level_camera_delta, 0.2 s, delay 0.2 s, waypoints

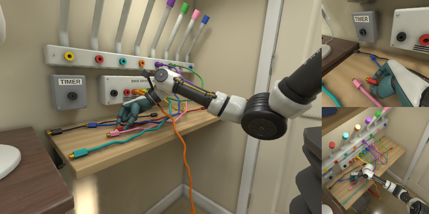R -133 185 520, -32 78 -53, -83 4 56, 6, tips 15 31 124, 16 61 125, 7 44 64, -10 41 57, -22 41 51. Base. Camera 979, 1 20 98, 100 -3 0

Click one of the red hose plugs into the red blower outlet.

R503501498500500500494t501511497i502488496m500501499r500500500l500500499 B500500500
